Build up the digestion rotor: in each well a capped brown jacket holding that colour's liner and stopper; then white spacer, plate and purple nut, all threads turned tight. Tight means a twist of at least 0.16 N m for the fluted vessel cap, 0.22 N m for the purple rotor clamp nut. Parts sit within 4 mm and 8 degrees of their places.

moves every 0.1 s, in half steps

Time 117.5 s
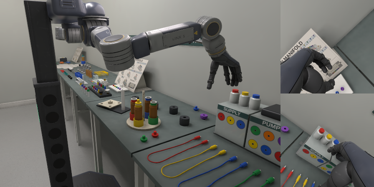C517 R577545431500600500587500550096t515488623i521606624m504606625r487607622l472604602e483511396 L459553637500600500407500464023t515472624i524434625m506434625r490460566l478461560e357495616

Ri501500500m501500500r500482501l500495503
Ri502500500r501452490l503467506
Ri502500500m502500500r502438461l507440489
Rr502458450l507444460
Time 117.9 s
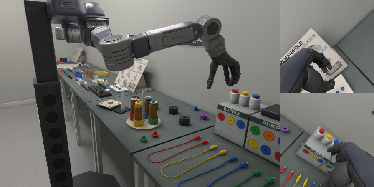C517 R577545431500600500587500550096t515488623i523605624m505606625r488556608l476567607e483511396 L459553637500600500407500464023t515472624i524434625m506434625r490460566l478461560e357495616

Rr501484463l502472455
Rr501498481l501495473
hold
R498498503r500500495l501500498
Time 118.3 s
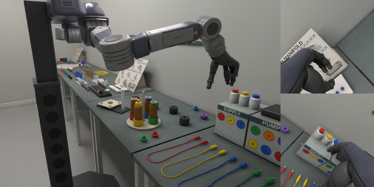C517 R577545431500600500587500550096t515488623i523606624m506606625r490540568l479538563e483511396 L459553637500600500407500464023t515472624i524434625m506434625r490460566l478461560e357495616

R500496523500504500500r500500498l501500498
R504496551500510500500t500503501i500494501m500497500l500501497
R508494579500516500500t500511501i500485501m500488500
R509494597500520500500t500512501i501486501m500488500e540480517
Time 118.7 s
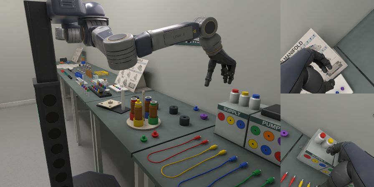C517 R578544441500600500590500543092t515492624i523598626m506602625r490540566l479539560e486510398 L459553637500600500407500464023t515472624i524434625m506434625r490460566l478461560e357495616

R510496606500522500500t500513500i501489500m500488500e547476523
R510500606500522500500t500511500i500489500m500488500e554480531
R510506603501522498500t500513500i500489500m500488500e560486540
R508516602501522498500t500513500i500489500m500488500e563496550
